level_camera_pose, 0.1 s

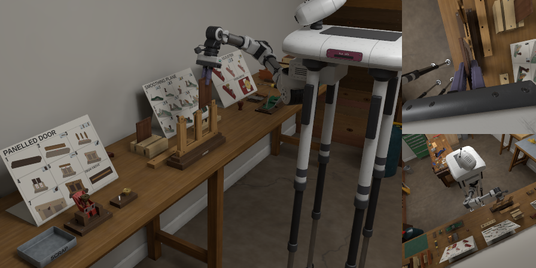R 17 590 1925, -19 94 -28, -83 0 56, 11. Base. Camera 931, 0 41 91, 100 0 0
R504647731481594472417500556011 B500500500

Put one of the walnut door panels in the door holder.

R504649731481594472417500556000
